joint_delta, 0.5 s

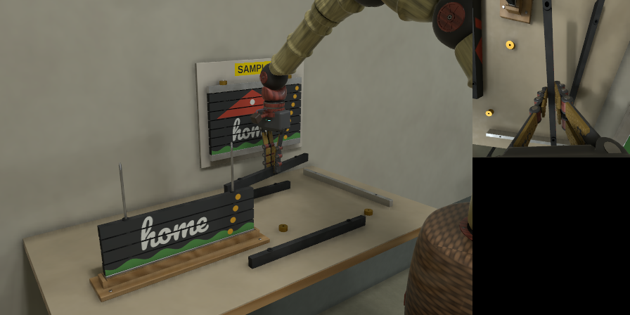R joints 20 38 20 71 0 51 76, 692 -242 136, 0 0 -100, 100 -10 1, 14. Torso joints 209. Base. Camera 20 820 538, 59 -76 -29, -80 -61 -2

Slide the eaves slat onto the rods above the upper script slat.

R476443475512501569295486 B500500500
